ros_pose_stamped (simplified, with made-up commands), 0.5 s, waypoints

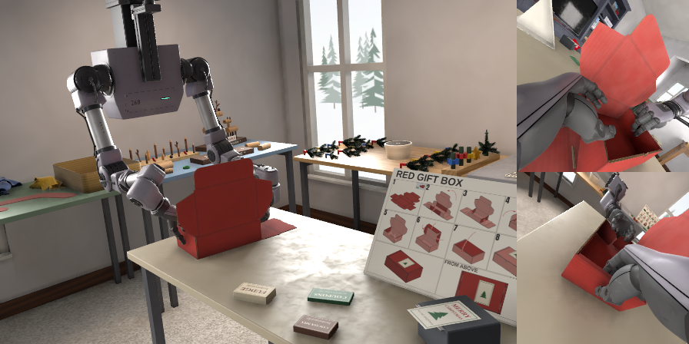R 455 -125 802, 3 9 -100, 11 99 9, 4, tips 14 39 124, 21 57 125, 5 57 124, -12 43 55, -28 40 51. L 476 81 837, -8 -98 -18, -99 10 -9, 44, tips 16 -17 124, 23 -77 126, 5 -76 125, -11 -40 66, -27 -38 60. Base. Camera 1821 -835 1366, -78 58 -23, 61 79 -9
right_pose: {position: {x: 0.4551, y: -0.1250, z: 0.8023}, orientation: {x: 0.058, y: 0.997, z: 0.046, w: 0.014}}
right_gripper: {position: 0.0035}
right_thumb: {thumb_x: 0.0143, thumb_y: 0.0385, thumb_z: 0.1236}
right_index: {index_x: 0.0213, index_y: 0.0569, index_z: 0.1247}
right_middle: {middle_x: 0.0050, middle_y: 0.0573, middle_z: 0.1240}
right_ring: {ring_x: -0.0118, ring_y: 0.0427, ring_z: 0.0554}
right_little: {little_x: -0.0276, little_y: 0.0396, little_z: 0.0514}
left_pose: {position: {x: 0.4761, y: 0.0808, z: 0.8366}, orientation: {x: 0.493, y: -0.589, z: 0.455, w: 0.451}}
left_gripper: {position: 0.0438}
left_thumb: {thumb_x: 0.0156, thumb_y: -0.0174, thumb_z: 0.1242}
left_index: {index_x: 0.0232, index_y: -0.0768, index_z: 0.1257}
left_middle: {middle_x: 0.0050, middle_y: -0.0756, middle_z: 0.1247}
left_ring: {ring_x: -0.0113, ring_y: -0.0400, ring_z: 0.0663}
left_little: {little_x: -0.0270, little_y: -0.0376, little_z: 0.0598}
base: {forward: 0.0000, left: 0.0000, turn_left: 0.000}

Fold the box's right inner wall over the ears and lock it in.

right_pose: {position: {x: 0.4512, y: -0.1236, z: 0.8001}, orientation: {x: 0.059, y: 0.998, z: 0.029, w: 0.001}}
right_gripper: {position: 0.0001}
right_thumb: {thumb_x: 0.0193, thumb_y: 0.0699, thumb_z: 0.1070}
right_index: {index_x: 0.0203, index_y: 0.0412, index_z: 0.1178}
right_middle: {middle_x: 0.0050, middle_y: 0.0439, middle_z: 0.1172}
right_ring: {ring_x: -0.0118, ring_y: 0.0426, ring_z: 0.0561}
right_little: {little_x: -0.0275, little_y: 0.0401, little_z: 0.0514}
left_pose: {position: {x: 0.4741, y: 0.0811, z: 0.8340}, orientation: {x: 0.493, y: -0.587, z: 0.454, w: 0.453}}
left_gripper: {position: 0.0470}
left_thumb: {thumb_x: 0.0124, thumb_y: -0.0156, thumb_z: 0.1242}
left_index: {index_x: 0.0233, index_y: -0.0770, index_z: 0.1257}
left_middle: {middle_x: 0.0050, middle_y: -0.0783, middle_z: 0.1256}
left_ring: {ring_x: -0.0113, ring_y: -0.0400, ring_z: 0.0668}
left_little: {little_x: -0.0271, little_y: -0.0369, little_z: 0.0598}
base: {forward: -0.0002, left: 0.0000, turn_left: 0.000}
